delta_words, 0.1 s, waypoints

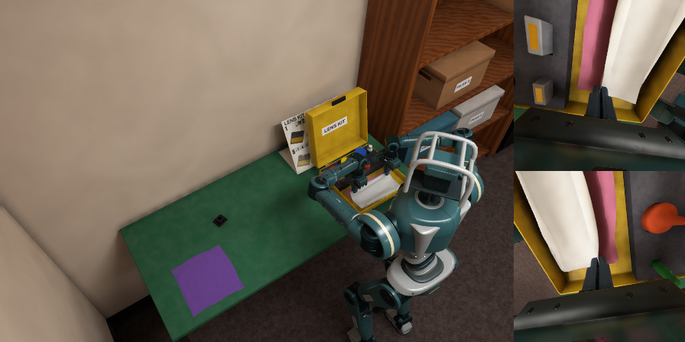R 537 1709 1379, 3 100 -4, -51 5 86, 2. L 362 1711 1278, 2 100 -5, 52 -5 -85, 2. Base. Camera 1764, -5 77 64, 100 7 0

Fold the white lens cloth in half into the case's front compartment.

R left 4 down 10 away 7 tipaway 0 close 1 L left 5 down 9 away 7 tipaway 0 close 1 B500500500
